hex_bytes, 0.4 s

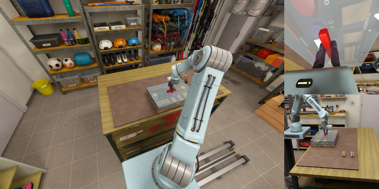R 244 579 620, 0 100 1, 34 1 -94, 15. Base. Camera 672, 0 71 71, 100 0 0

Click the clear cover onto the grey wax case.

8067F875A800800800E39800800800
